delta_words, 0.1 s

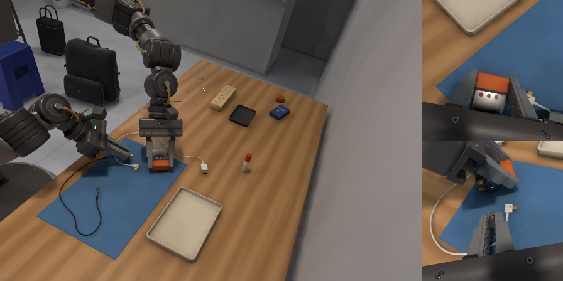R -133 592 607, 76 62 16, 21 0 -98, 10. L -32 596 589, 13 80 -59, -98 1 -21, 44. Camera 1425, 11 64 76, 98 -18 0

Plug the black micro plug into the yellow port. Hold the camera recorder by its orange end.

R right 0 tipaway 0 close 10 L right 0 tipaway 0 close 14
